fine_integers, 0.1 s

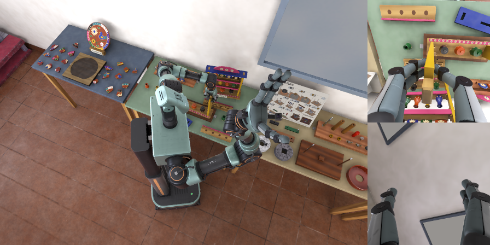R 321 -258 2088, 22 -31 93, 15 95 28, 126, tips 0 -75 146, 12 74 147, -12 74 147. L 356 430 1005, 6 -2 -100, -86 50 -7, 9, tips 0 15 146, 12 -11 147, -12 -11 147. Base. Camera 87 -499 2553, 3 44 -90, 99 -11 -3
32076,-25797,208837,2994,2454,-1169,12610,0,-7488,14559,1152,7364,14673,-1152,7364,14674,35643,42991,100494,-15474,26818,-778,895,0,1534,14562,1152,-1065,14651,-1152,-1077,14692,0,0,0

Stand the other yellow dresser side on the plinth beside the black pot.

32106,-25782,208822,2990,2446,-1166,12610,0,-7487,14560,1152,7360,14675,-1151,7360,14675,35307,42367,100455,-15472,26812,-786,1428,0,1834,14462,1151,-1465,14551,-1152,-1477,14592,6,-6,-3
